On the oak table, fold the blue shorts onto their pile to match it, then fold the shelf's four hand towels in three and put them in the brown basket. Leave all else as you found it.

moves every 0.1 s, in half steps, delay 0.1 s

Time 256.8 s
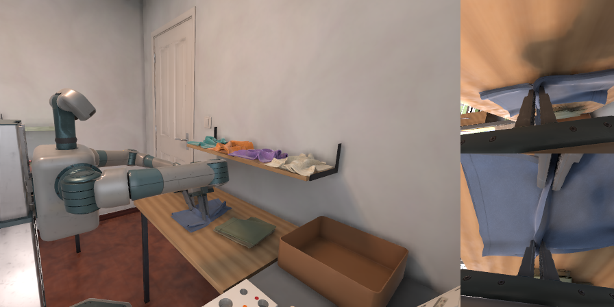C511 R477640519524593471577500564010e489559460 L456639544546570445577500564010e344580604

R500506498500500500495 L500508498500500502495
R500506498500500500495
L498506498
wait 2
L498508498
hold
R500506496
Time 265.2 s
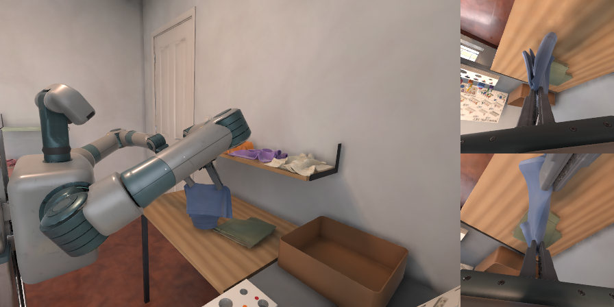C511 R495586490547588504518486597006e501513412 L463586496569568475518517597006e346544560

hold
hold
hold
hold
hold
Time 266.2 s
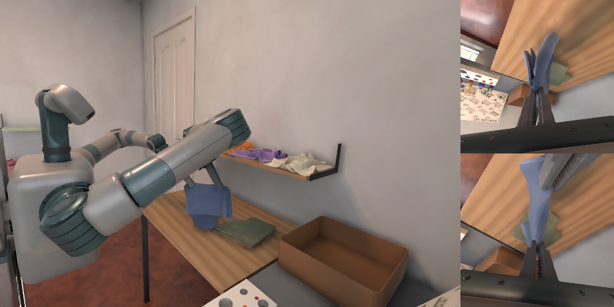C511 R495586490547588504518486597006e501513412 L463586496569567475518517597006e346544560

hold
hold
hold
hold
R505496514502492498500 L504496502498490498500
R508496529504482496500 L508496503496482496500
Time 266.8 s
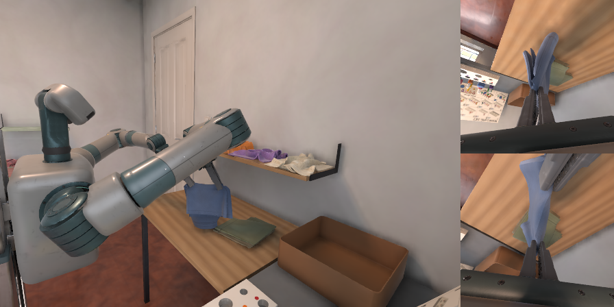C511 R495586490547588504518486597006e501513412 L463586496569567475518517597006e346544560

R513496541506476496500 L510496505494474496500
R513496543508474495500 L513496507494472494500
R513496543508474495500 L515496507494472494500
R511498541508472495500 L515496507496472494500
R511498541508472495500 L515496507496472494500
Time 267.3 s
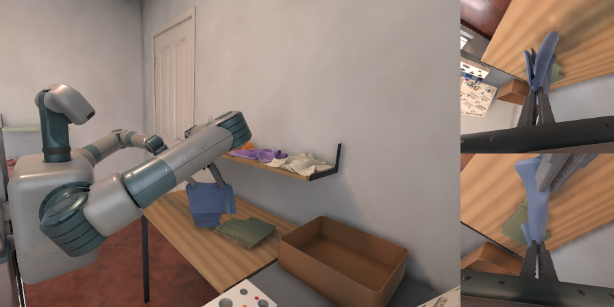C511 R497586498548587514503482598006e502514412 L465586497575565484503521598006e348545560

R511496541508472495500 L515496509494470494500
R511496537508474495500 L515496509494470494500
R511496535508474495500 L513496509494470494500
R511496535508474495500e512512493 L515496507496472494500
R510496533508474495500 L515496507494472494500
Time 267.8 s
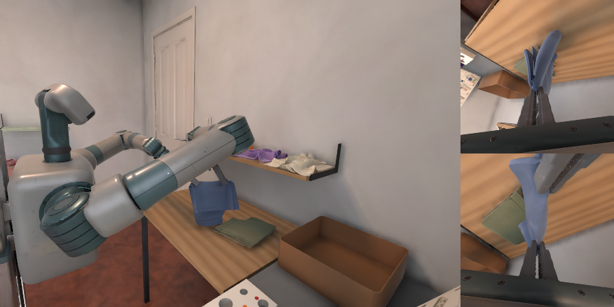C511 R500586507546584527483478596006e504518412 L468586500579562498483525595006e355546560

R510496531508474493500 L515496507494472494500e544500493
R508496529508474493500 L515496507494470494500e548498493
R508498527508472495500 L515498507496470494500e551496490
R506498526506472496500 L516498505498470496500e561498487
R506502524506472496500 L518502503500470496500e569500485
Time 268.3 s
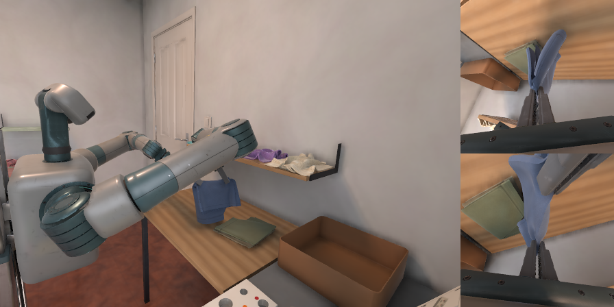C511 R502586514543581540464475590006e506520410 L471586502580559512465530589006e364546559

R504504524504472496500 L520504499500470496500e575500482
R504508522504474496500 L520508497500470496500
R502510522506474496500 L522510494500470494500
R501512520506474496500 L523512492500470494500
R501514520504472496500 L525514490500470494500
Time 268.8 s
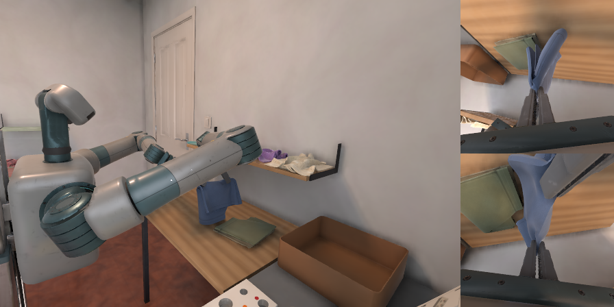C511 R503587519536579550447474581006e510524407 L476587502578557528448533579006e379546555

R503516518504472496500 L525516490500470496500
R503518518504472496500 L525518490500470496500
R505520516506472496500e517528489 L527518490498470496500
R507518516506474496500 L527520488498472494500
R511520513504478496500 L529522488500476496500
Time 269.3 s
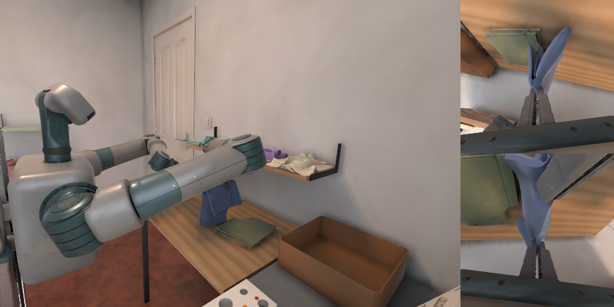C511 R504591524528577558431474568006e513530405 L481591501571555544433535565006e397549547

R515524509502482496500 L531524490500482496500
R522526504502488498500 L533528490500488498500e542520475
R532530498 L535530489e533520480
R540534493 L539534487e529524482
R545538487 L543538487e529528480
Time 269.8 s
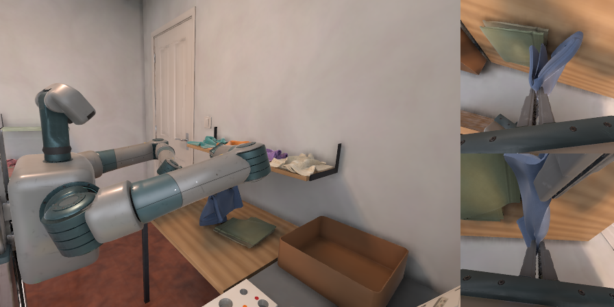C511 R508597525522575562423474558006e516535403 L489597499566553553426537556006e409553540

R547538485 L543540485e527532482
R547540481 L543538485e527528480
R547536481 L543536483
R545534479 L543534479
R544532477 L542532477
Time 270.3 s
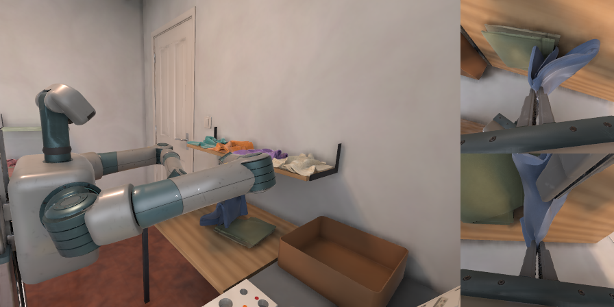C511 R518605522522575562423474558006e520541398 L498605496566553553426537556006e416559535

R544528475 L542530473
R542528473 L542528473e532522470
R542528471 L542526469e534518467
R542526471 L542524469e534516465
R542524469e510518475 L542524467
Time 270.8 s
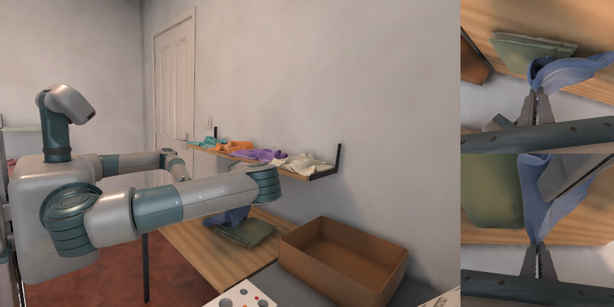C511 R527612517522575562423474558006e523547392 L508612491566553553426537556006e423564529

R542524469e510518473 L540526467
R542524469e510516471 L540524469
R540524469e508518477 L538524469
R538522471 L536522471
R536520473 L534520473
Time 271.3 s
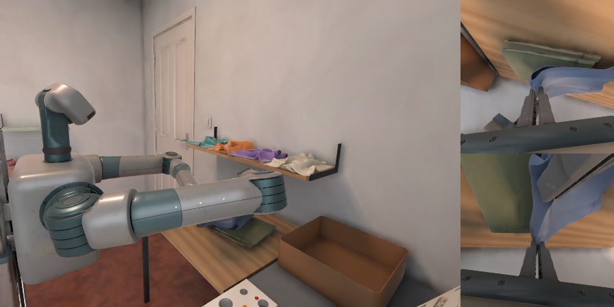C511 R536618510522575562423474558006e525550385 L517618484566553553426537556006e430567520

R534520473 L532518474
R532520476 L532518474
R532520476 L532518474
R530518476 L530518474
R530516478 L528518476
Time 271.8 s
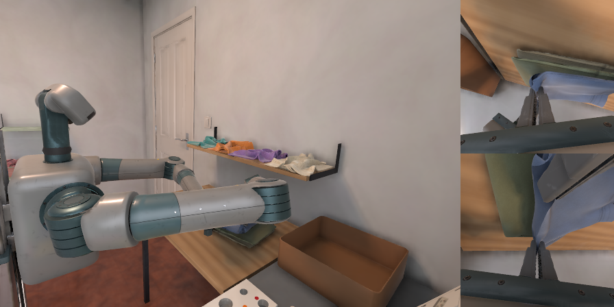C511 R544623505522575562423474558006e526553379 L525623479566553553426537556006e434571513

R528516478 L528516476e518512469
R526516478 L528516476e516510471
R526516478e503510488 L526514476e516510471
R524514478e501508488 L522512478e514512471
R517508485 L515508485
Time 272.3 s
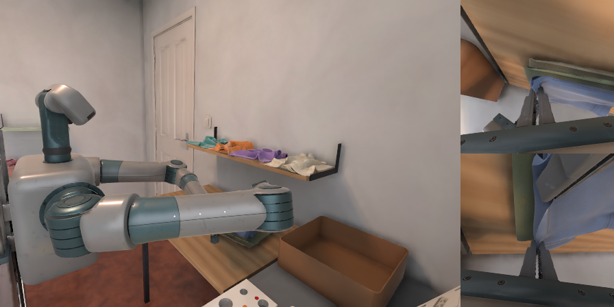C511 R551627500521575562423474558006e527556375 L531627474566553553426537556006e438574506

R507504491 L507504489
hold
hold
hold
hold
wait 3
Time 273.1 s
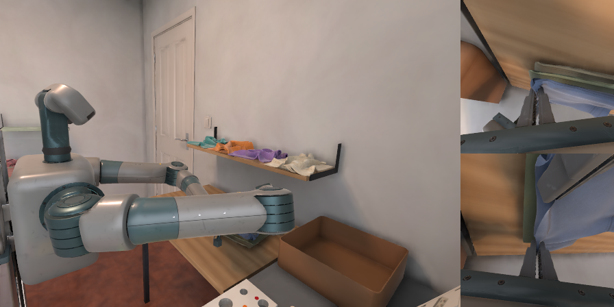C511 R553628498521575562423474558006e527556374 L533628472566553553426537556006e440575503

R502498496 L502498494
R505496492500502498500 L503498488
R507496489 L505498484
R507494491500502498510 L503498484498502498510
R506494494500500498504 L501496488498502500504
R504494496500500500507 L501494492498502500517
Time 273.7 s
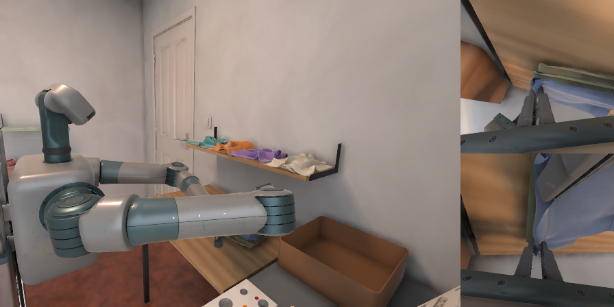C511 R554628496523575562423474559016e527556372 L534628469567553552426537556016e441575502

R500492498 L500492498500500502500
R500490498500500500524 L500492498502500502518
L498492500
R500492498500500500507 L500492500502500502507
R502492498 L502492498502500504500
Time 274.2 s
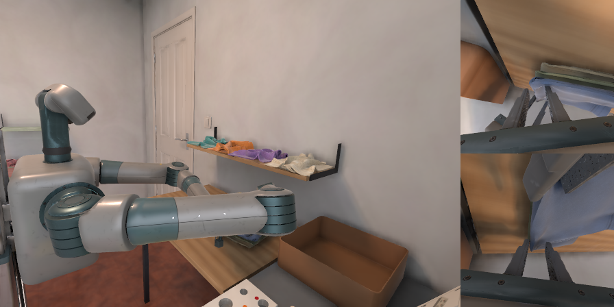C511 R555627495522575562423474559044e527556372 L535627469566553553426536557044e441574501

R506492494 L506492496502500504500
R513492489 L513492489502500504500
R521492482500500498503 L523492484502500504500
R525492480 L525490480
R522488478 L522488478502500502503e515488465
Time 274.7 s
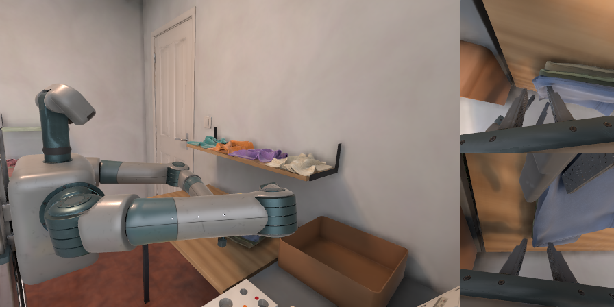C511 R558626493523575562423474559046e528556370 L538626467564555554425532557044e443573497

R512478475 L512476475e516484467
R500462472 L500464472
R486446469 L488446469
R478436470e498468468 L480436467
R480448477e496470474 L480448477
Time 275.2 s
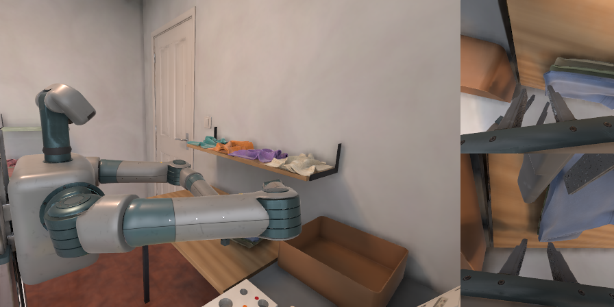C511 R559619488523575562423475559046e528554364 L539619461564555554425532558047e445570492

hold
hold
hold
hold
hold
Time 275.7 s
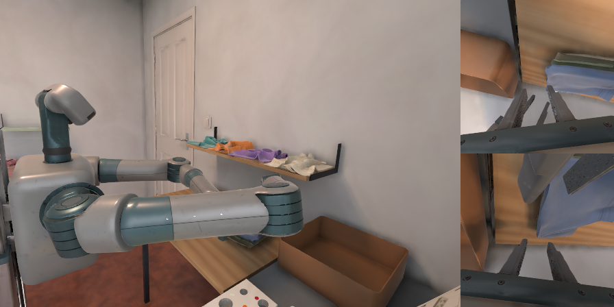C511 R558614486523575562423474559046e527549361 L538614459564555554425532558047e445567491

hold
hold
hold
L496496500
R496496500
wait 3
R501496480500504496500 L457494511501504508490
R503494460499506490500 L416490524499508516481e475482564
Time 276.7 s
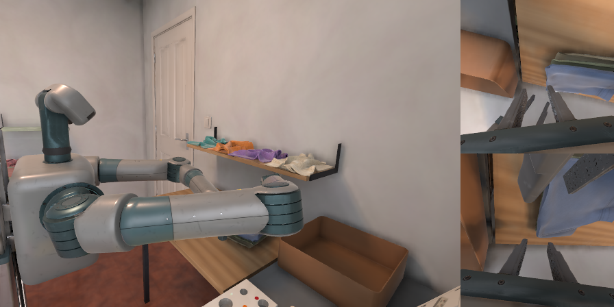C511 R558614486523575562423475559046e527549361 L537614459564555554425531558047e445566491

R502490440499508488500 L391488540498512522500e460476589
R495484432497510486500 L394490552496512524491e451474598
R490482421495512486500 L411498573496512528500e445478598
R483478409491516485500 L426504590496512532492e441480595
R472472396489518487500 L440510609497512534500e433484597
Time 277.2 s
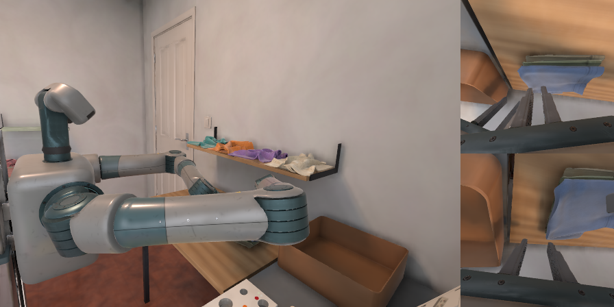C511 R557612472534574559426483565046e526547351 L518613469559566547426520564011e438562508

R462462387487518485500 L447514620497512536489e430486591
R458454387485520487500 L456518617497512536500e434492581
R458448395485518487500 L466518605497510534500e444490562
R468440416485514491500 L478518582496508526500
R475432436488510497500 L488516561497506518500
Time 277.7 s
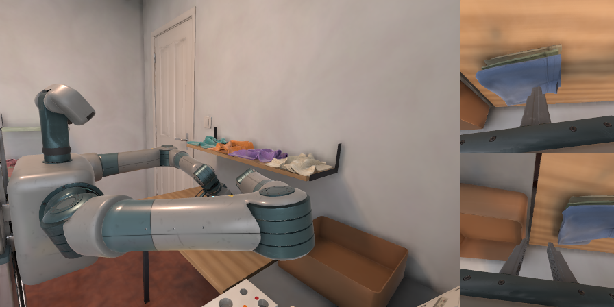C511 R550604449549574547434496575046e522543335 L509617493544580541429503570000e424559527

R481418453490506503500 L495512544497502510500
R481404461492502507503e482454477 L498510534497500508500
R482388467492500507500e481448481 L500510530496500504500
R484378471492500507500e481444487 L502510526494500504500
R484374475492500507500e482446495 L502512524
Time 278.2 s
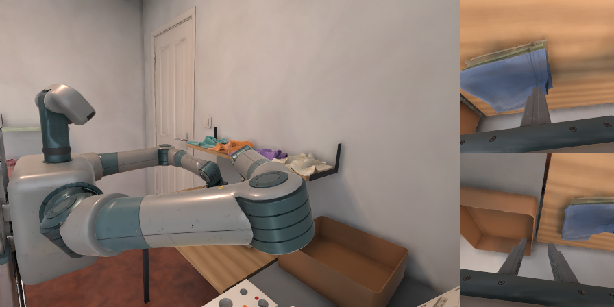C511 R547585440549578540436500577049e518536328 L509620501538584539430499571000e419559532

R486372479492500507500e482446503 L501510520496500504500
R489372485495500508500e483446511 L503510516496500504500
R493376488493500509503e484444521 L503510514496500504500
R498380494491500511500e484440533 L503510514
R502384498489500513500 L501510514
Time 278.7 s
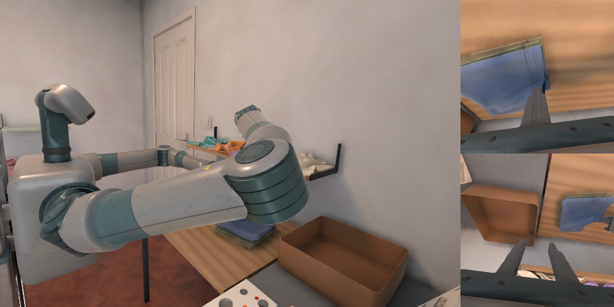C511 R545559436544582537436499577052e514524328 L510622505535586536430499571000e418560533

R506386506487500515500 L501510512
R513388509487500515500 L503512510
R521390513485500515500 L503512510
R527390516485502515500e481434594 L503512508
R534390520485502515500e476434610 L503510508
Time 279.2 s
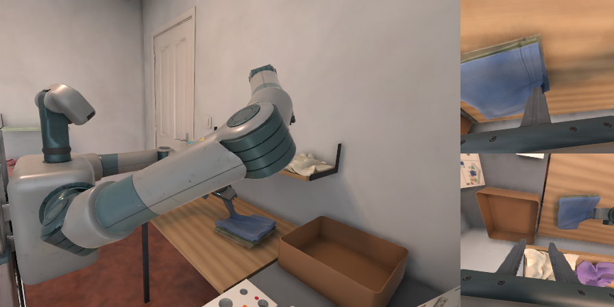C511 R548535437534590529436499577052e511511340 L511625508535587536430499571000e418562533

R536396521487502513500e472438616 L500510506
R525426514491500509500 L500508504
R513460507
hold
hold
